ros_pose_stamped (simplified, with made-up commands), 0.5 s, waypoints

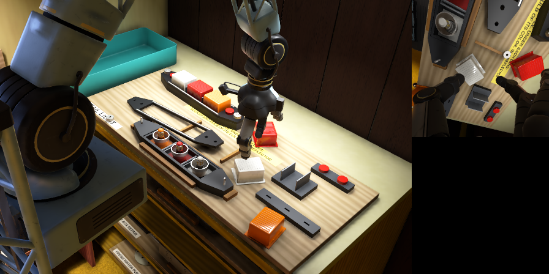R 600 -66 117, 4 1 -100, 97 24 4, 69, tips 0 -47 175, 30 124 157, 0 45 178, -30 122 159. Base. Camera -222 -559 827, 63 50 -60, 64 -76 4
pose: {position: {x: 0.5997, y: -0.0660, z: 0.1168}, orientation: {x: 0.617, y: 0.787, z: 0.017, w: 0.010}}
gripper: {position: 0.0691}
thumb: {thumb_x: 0.0000, thumb_y: -0.0471, thumb_z: 0.1755}
index: {index_x: 0.0303, index_y: 0.1241, index_z: 0.1571}
middle: {middle_x: 0.0000, middle_y: 0.0453, middle_z: 0.1779}
ring: {ring_x: -0.0303, ring_y: 0.1224, ring_z: 0.1591}
base: {forward: 0.0000, left: 0.0000, turn_left: 0.000}

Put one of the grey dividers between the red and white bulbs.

pose: {position: {x: 0.6340, y: -0.1699, z: 0.0994}, orientation: {x: 0.753, y: 0.658, z: 0.013, w: 0.013}}
gripper: {position: 0.0699}
thumb: {thumb_x: 0.0000, thumb_y: -0.0475, thumb_z: 0.1755}
index: {index_x: 0.0303, index_y: 0.1247, index_z: 0.1561}
middle: {middle_x: 0.0000, middle_y: 0.0460, middle_z: 0.1779}
ring: {ring_x: -0.0303, ring_y: 0.1255, ring_z: 0.1562}
base: {forward: 0.0001, left: 0.0000, turn_left: 0.000}
